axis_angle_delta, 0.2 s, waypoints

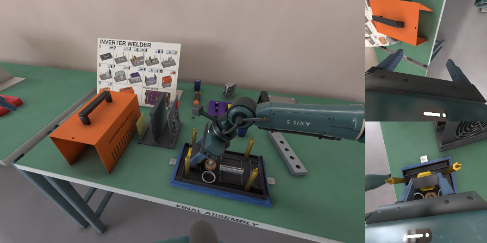R 458 3 871, 7 49 -87, 99 -13 0, 54. L 309 407 1067, 43 -1 -90, -89 17 -42, 110. Base. Head 6 41. Camera 114 9 1297, 75 8 -65, 10 -99 0

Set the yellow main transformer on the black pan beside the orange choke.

right position: 0.0 0.0 -1.4; rotation: -0.35 -0.33 -0.88 0.3; gripper: 4.4
left position: 0.0 -0.1 0.0; rotation: -0.17 0.99 0.01 0.4
base: 0.0 0.0 0.0
